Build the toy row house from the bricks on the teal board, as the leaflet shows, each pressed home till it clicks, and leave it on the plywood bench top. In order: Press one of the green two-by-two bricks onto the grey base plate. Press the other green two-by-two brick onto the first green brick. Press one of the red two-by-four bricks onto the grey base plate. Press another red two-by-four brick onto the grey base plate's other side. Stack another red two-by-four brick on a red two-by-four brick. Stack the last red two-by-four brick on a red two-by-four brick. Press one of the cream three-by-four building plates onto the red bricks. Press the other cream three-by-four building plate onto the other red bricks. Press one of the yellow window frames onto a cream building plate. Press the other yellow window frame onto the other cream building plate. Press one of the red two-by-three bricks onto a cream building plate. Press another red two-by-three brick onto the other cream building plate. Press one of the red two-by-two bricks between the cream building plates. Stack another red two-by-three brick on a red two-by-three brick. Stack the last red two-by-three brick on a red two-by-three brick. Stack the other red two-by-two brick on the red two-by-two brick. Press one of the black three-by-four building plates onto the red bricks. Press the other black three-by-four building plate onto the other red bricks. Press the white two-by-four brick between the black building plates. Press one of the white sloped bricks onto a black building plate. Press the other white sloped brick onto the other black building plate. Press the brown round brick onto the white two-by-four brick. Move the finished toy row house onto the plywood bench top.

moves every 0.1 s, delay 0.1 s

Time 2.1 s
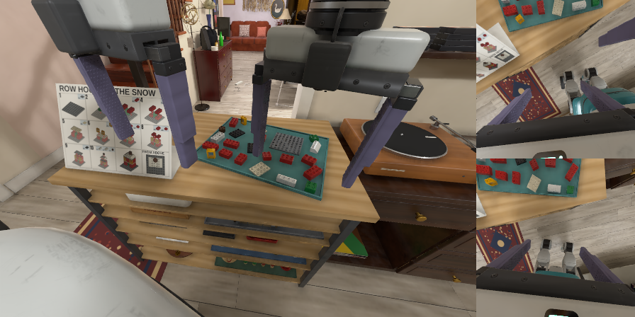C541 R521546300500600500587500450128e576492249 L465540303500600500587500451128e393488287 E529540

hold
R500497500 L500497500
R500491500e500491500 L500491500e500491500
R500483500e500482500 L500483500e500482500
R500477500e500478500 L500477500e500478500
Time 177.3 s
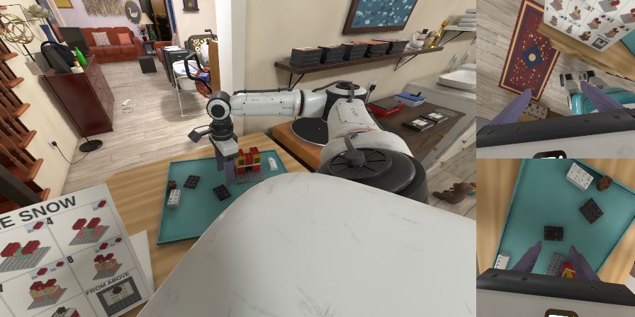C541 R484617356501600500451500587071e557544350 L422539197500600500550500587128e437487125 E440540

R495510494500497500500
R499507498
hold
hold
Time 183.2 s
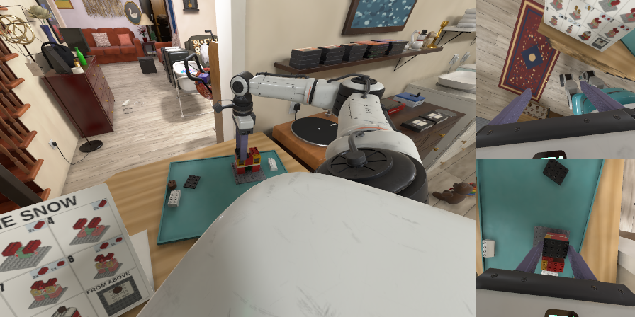C541 R501608386499600500480500598063e566538348 L422540197500600500550500587128e436488125 E440540

R500501500
R500497499
R500495499
hold
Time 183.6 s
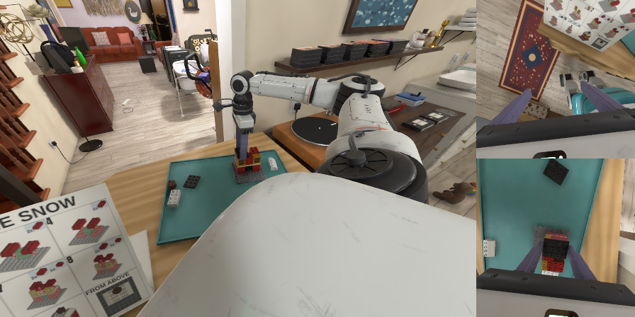C541 R501607385499600499480501598063e566538347 L422539197500600500550500587128e437487125 E440540

hold
hold
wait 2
R500502500
R500504500500500499510
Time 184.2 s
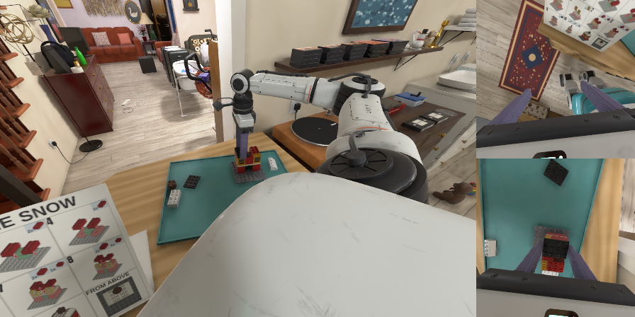C541 R501607385499600499480500598063e566538347 L422539197500600500550500587128e437487125 E440540

R500502500500500499506
R500500500
hold
R500499500
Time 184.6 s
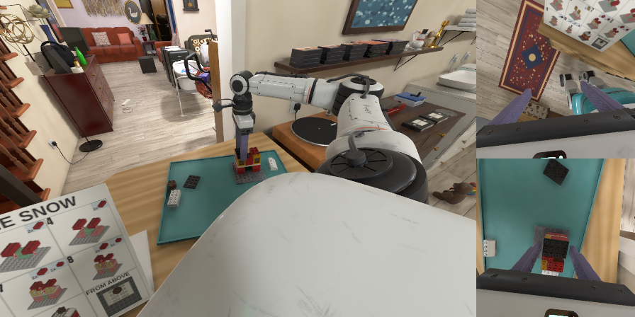C541 R501608385500600499480501598069e566538347 L422539197500600500550500587128e437487125 E440540

R500494500
R500489500
R500492499
hold
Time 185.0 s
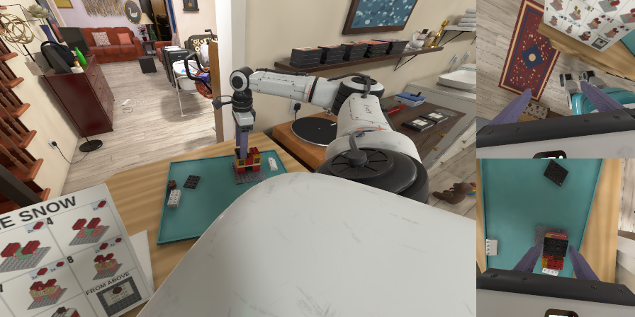C541 R501604385500600499480500598069e566538347 L422539197500600500550500587128e437487125 E440540

hold
R500500500500500500468
hold
hold
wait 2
